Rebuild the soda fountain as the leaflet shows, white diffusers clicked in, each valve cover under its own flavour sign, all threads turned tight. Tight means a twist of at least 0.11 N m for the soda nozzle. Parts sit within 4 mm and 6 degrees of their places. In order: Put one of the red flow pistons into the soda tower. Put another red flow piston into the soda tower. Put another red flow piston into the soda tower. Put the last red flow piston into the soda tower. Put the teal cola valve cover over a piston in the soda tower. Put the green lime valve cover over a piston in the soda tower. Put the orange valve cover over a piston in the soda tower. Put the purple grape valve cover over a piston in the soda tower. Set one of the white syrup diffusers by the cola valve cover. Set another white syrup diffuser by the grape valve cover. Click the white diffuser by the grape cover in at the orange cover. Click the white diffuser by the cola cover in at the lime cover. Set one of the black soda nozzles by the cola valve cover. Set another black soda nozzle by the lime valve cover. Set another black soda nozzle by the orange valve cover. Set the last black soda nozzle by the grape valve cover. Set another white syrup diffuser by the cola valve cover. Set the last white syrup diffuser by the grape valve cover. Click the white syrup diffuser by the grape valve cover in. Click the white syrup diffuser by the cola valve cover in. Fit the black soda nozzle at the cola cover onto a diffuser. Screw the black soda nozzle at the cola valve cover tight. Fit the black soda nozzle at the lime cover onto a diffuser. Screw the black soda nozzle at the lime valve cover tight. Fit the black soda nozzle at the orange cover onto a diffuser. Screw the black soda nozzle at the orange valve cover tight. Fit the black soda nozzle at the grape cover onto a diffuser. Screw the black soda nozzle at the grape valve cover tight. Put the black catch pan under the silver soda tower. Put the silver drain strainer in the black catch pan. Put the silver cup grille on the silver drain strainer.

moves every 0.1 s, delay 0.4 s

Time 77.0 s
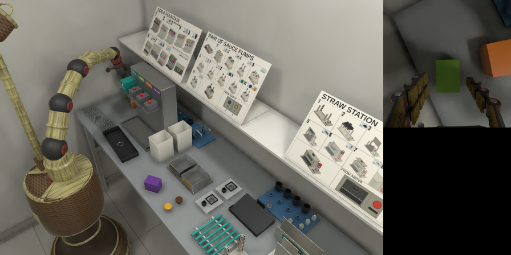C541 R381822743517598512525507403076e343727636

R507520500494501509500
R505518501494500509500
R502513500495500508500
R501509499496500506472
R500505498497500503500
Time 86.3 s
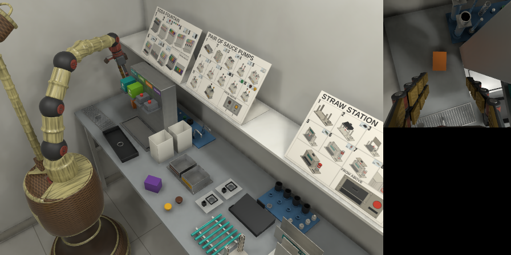C541 R392787708518598505544497410075e341700606

R507535507503502498500
R504519503
R503506499
hold
hold
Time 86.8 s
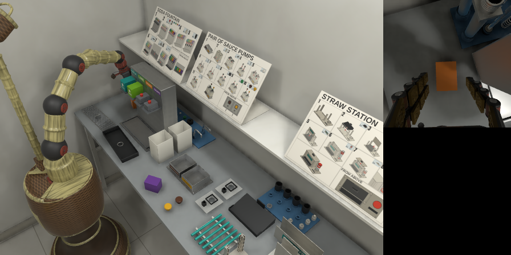C541 R398817716523597508539499408075e346711618

hold
hold
R500507498500500499500
R500516498
R499522497
R500520498
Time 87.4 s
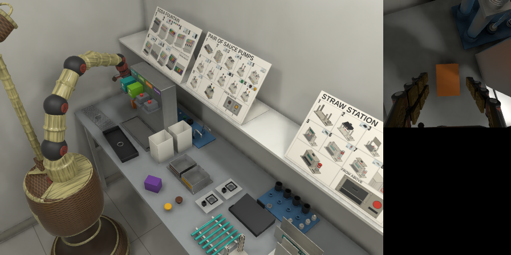C541 R399821717523597510539500408075e347713619

R500516498
R500512498500500500473
R499507498
R499503498
R500500498
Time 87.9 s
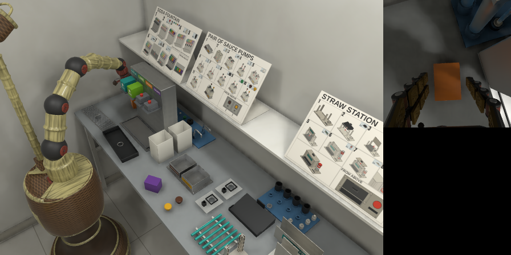C541 R399829717524597510539499408075e347716622

hold
R500498499
hold
hold
R500498498501500500494
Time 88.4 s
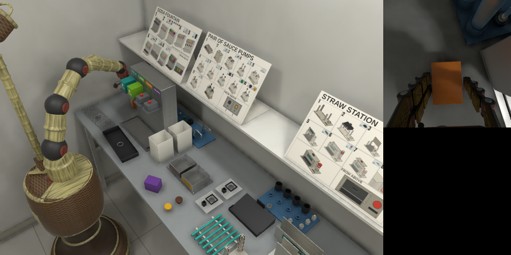C541 R398833716524597509539499408061e348718623

hold
hold
hold
R499484498
R497468495500499500500
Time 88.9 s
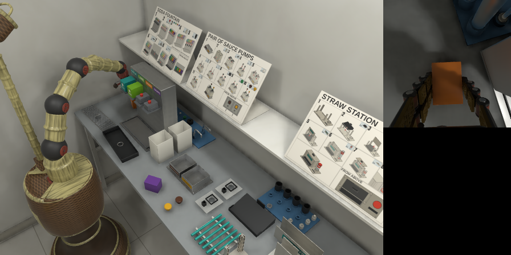C541 R399833716524597510539500408053e348717623

R494449490501497500500
R490442483501496500500
R488436479501496501500
R487435478500496501500
R487435477500496501500
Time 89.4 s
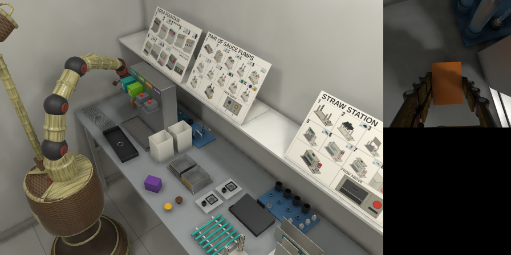C541 R398826716524596510540500408053e347715620

R486435476500496501500
R486434475501496501500
R487434475501496501500
R489435474501496501500
R490437473500496501500
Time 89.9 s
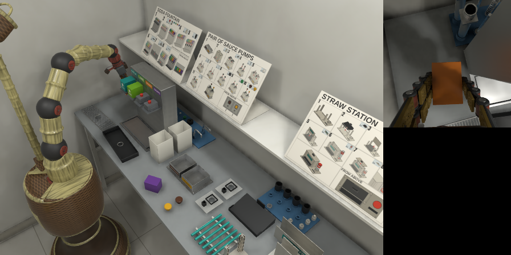C541 R392794705523596514546502411053e340699603

R494440472500496501500
R499444471500496500500
R508452466500497500500
R517461460499497500500
R528473452
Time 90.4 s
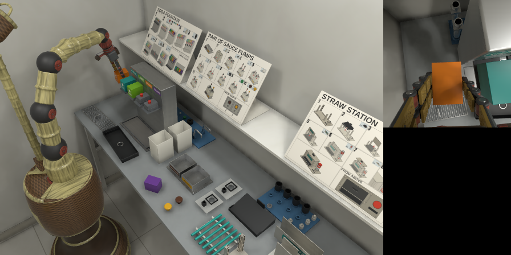C541 R385763692520596518553505415053e333688584

R535485447498498500500
R540495445498498500500
R541500447498498499500
R538503453498499499500
R534504460
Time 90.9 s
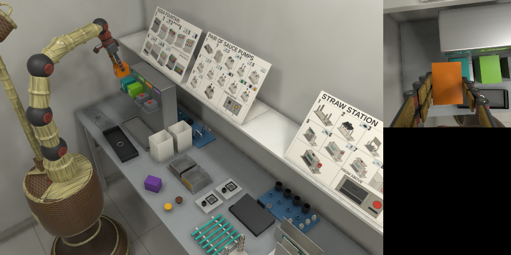C541 R393744673519596519557505418053e329683570

R529505467498500499500
R525506473498499498500
R523507476
R522509478
R519511481
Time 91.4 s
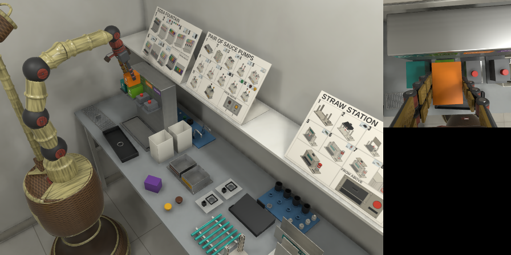C541 R412745649519597517560503420053e328682561

R515513486499500499500
R508508492
hold
R499498498
hold
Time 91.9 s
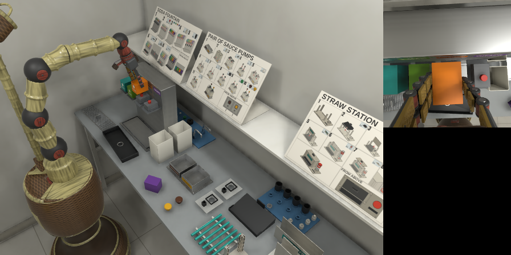C541 R423750639520597516560501420053e330682560

R500500498
R501503498
R501508497500500499500
R500514497
R499517498
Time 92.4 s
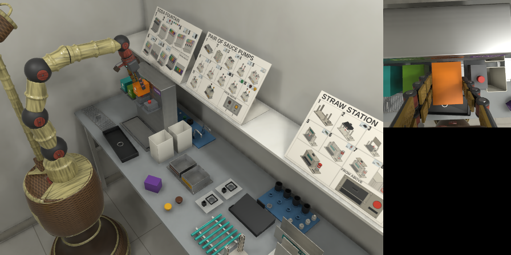C541 R424752638521597515560500420053e330683560

R499519499
R500519499
R500519498
R500516498
R499510498
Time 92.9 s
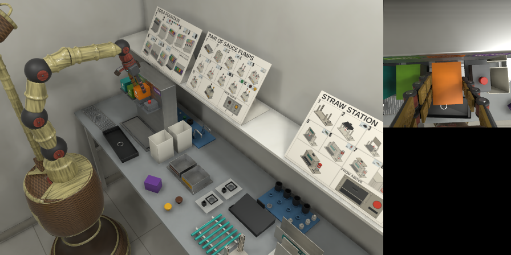C541 R424759638521596515560499420053e330683560

hold
hold
R500500498
R500500498500500500512
hold
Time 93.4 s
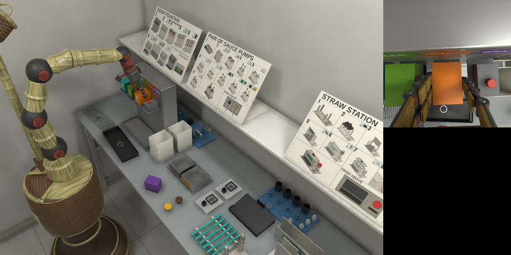C541 R425767638522596515560499420053e331684560

hold
hold
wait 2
R500495498
R500483498
R500471497500501500500
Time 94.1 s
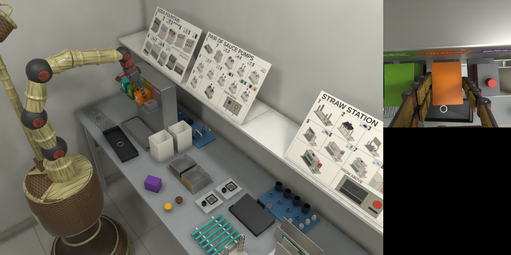C541 R425767638521597515560499420060e331684560

R501468486500504502500
R502474472500507503503
R504484454500511504500
R505495441499514505504
R507508435498515505500
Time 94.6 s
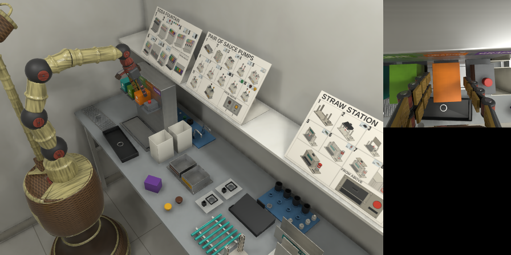C541 R425761637522596515560499420065e330683560

R509519436498515504506
R510528439498515503500
R511532441497515503500
R511535443497515504500
R511536444497515503503
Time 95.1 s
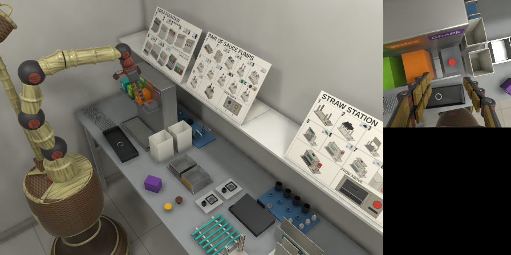C541 R427756615517598511544502410067e325682554

R511538445498515503500
R511539445498515503500
R510540446498515503500
R510540447498515503500
R510541447499515503500
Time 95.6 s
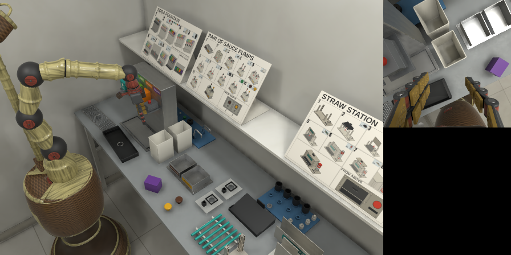C541 R432772585513599505519502402074e326683552

R510541447499515503503
R509542448499514503503
R509542450499514503503
R508542452499515503503
R507542457499514503500
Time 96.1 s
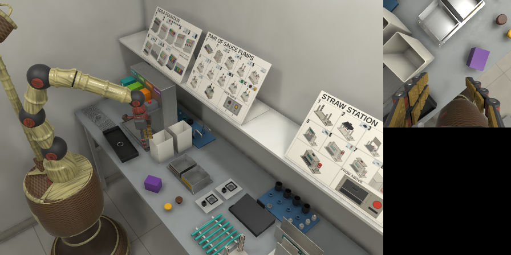C541 R438792558507600501492501400074e337686551

R504536471500510502500
R501527485500506501500
R499514495
hold
R499499500499500499500
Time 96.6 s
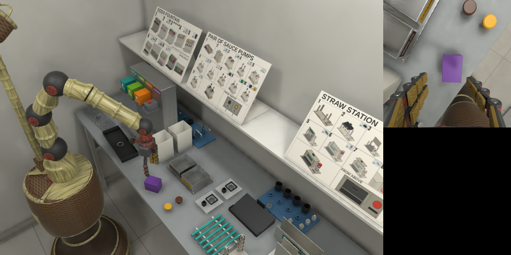C541 R443814534500600500467500405077e354691546

hold
R499500501
R499507504499500499500
R499515507499500498500
R499519506499500498500
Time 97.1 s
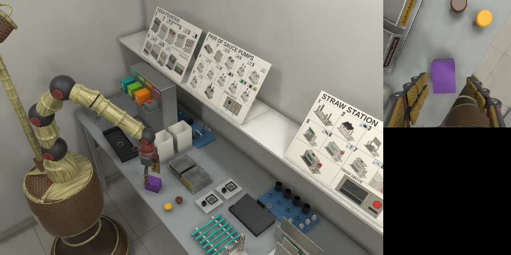C541 R444822529500600500462500407077e359694544

R499519503
R499516501
R499513500500500499471
R499507500
R498504500
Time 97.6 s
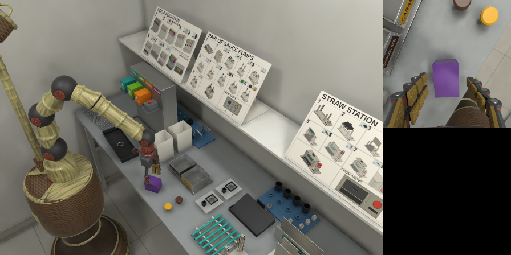C541 R444827531501600499462500407077e361695544

hold
hold
hold
hold
hold
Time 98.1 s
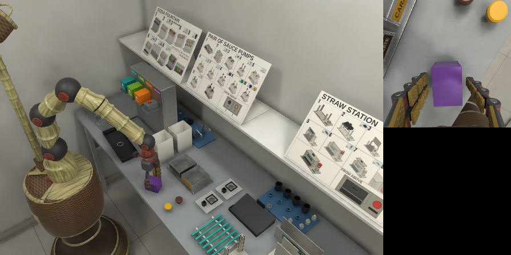C541 R444834532502600499462500407073e364697544

hold
R499498500500500500494
R499496500
R498483503500498500500
R498468509500496500500
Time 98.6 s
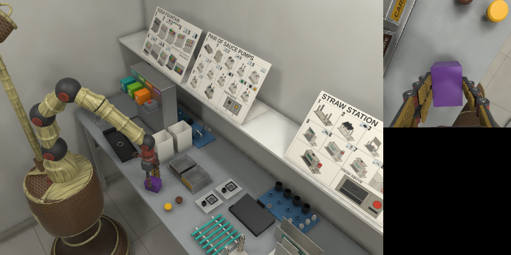C541 R444834532502600499462500407053e364697544

R498454522500491500500
R498447534500486500500
R497444543500484501500
R497444547500484501500
R498445548501483501500
R498446548501483501500
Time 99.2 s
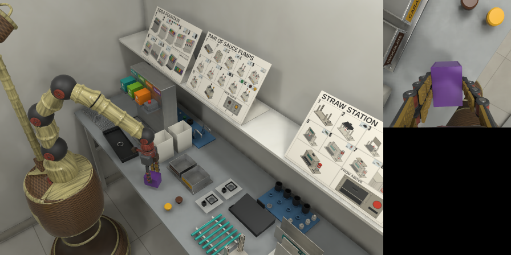C541 R444824535502600499468500405053e358694546

R498446549501484501500
R498446550501484500500
R498447551501483500500
R498447551501483501500
R498448552500483501500
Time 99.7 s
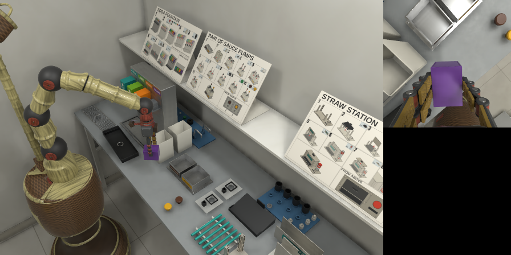C541 R443796559502600499496499400053e345687552

R498449552500483501500
R497451554500483501500
R496454556501483501500
R494464559501482501500
R491476558501483501500
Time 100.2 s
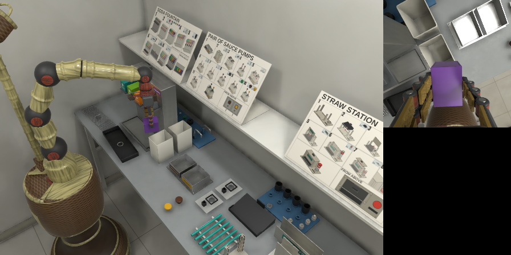C541 R442770584502600499525498403053e342685557

R491492547501486501500
R493503532502490501500
R496506515
hold
hold
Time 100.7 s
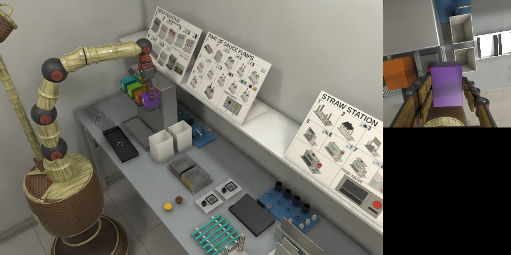C541 R440750613501600499553498415053e347685565

hold
hold
hold
R500499500
R500499500
